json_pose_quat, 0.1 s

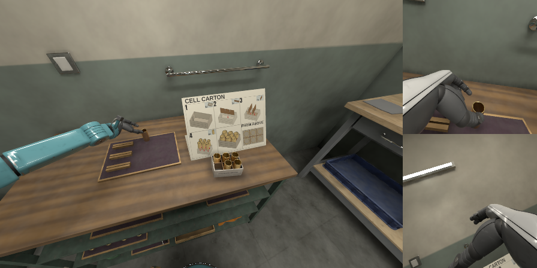R 425 3 592, 34 90 -26, 91 -25 34, 96, tips 15 -12 123, 21 106 124, 4 106 125. L 631 407 105, 53 -50 -68, -69 -72 0, 30, tips 15 -15 124, 15 -78 126, 7 -44 74. Base. Camera 152 12 545, 74 10 -67, 14 -99 0
{"right": {"position": [0.425, 0.003, 0.592], "rotation": [0.249, -0.563, -0.560, -0.555], "gripper": 0.096, "thumb": [0.015, -0.012, 0.123], "index": [0.021, 0.106, 0.124], "middle": [0.004, 0.106, 0.125]}, "left": {"position": [0.631, 0.407, 0.105], "rotation": [0.148, 0.851, -0.341, 0.370], "gripper": 0.030, "thumb": [0.015, -0.015, 0.124], "index": [0.015, -0.078, 0.126], "middle": [0.007, -0.044, 0.074]}, "base": [0.000, 0.000, 0.000]}

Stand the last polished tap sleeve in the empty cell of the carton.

{"right": {"position": [0.426, 0.003, 0.592]}, "left": {"position": [0.638, 0.401, 0.088], "rotation": [0.149, 0.852, -0.340, 0.370], "gripper": 0.031, "index": [0.015, -0.078, 0.125]}}
